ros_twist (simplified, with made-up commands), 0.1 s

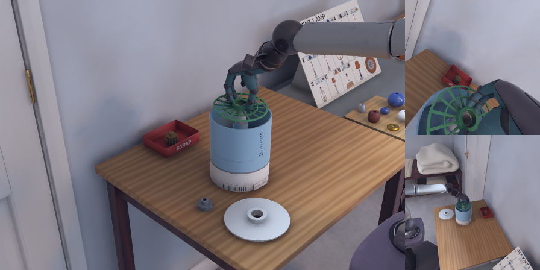R 549 61 229, 7 0 -100, 100 0 7, 35, tips 15 22 124, 24 72 125, 7 71 125, -10 42 56, -22 42 51. Base. Camera -273 967 867, 63 -59 -52, -69 -72 -2

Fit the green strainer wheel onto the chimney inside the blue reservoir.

twist: {linear: {x: 0.001, y: 0.001, z: -0.030}, angular: {x: -0.01, y: 0.17, z: -0.01}}
gripper: {position: 0.020}
thumb: {thumb_x: 0.000, thumb_y: 0.000, thumb_z: 0.000}
index: {index_x: 0.000, index_y: 0.000, index_z: 0.000}
middle: {middle_x: 0.000, middle_y: 0.000, middle_z: 0.000}
ring: {ring_x: 0.000, ring_y: 0.000, ring_z: 0.000}
little: {little_x: 0.000, little_y: 0.000, little_z: 0.000}
cmd_vel: {linear: {x: 0.000, y: 0.000}, angular: {z: 0.00}}
